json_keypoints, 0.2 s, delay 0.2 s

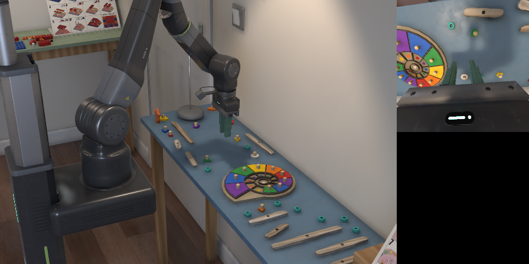R 489 89 122, 0 0 -100, 1 100 0, 26. Base. Camera -278 -1510 981, 35 83 -44, 92 -39 -2
{"arm": {"points": [489.1, 89.3, 242.2, 489.0, 65.9, 122.3, 489.2, 111.7, 122.2]}, "base": [0.0, 0.0, 0.000]}

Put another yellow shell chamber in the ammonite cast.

{"arm": {"points": [469.8, 208.6, 246.0, 471.6, 185.5, 126.0, 468.9, 231.2, 125.9]}, "base": [-0.1, 0.0, 0.000]}
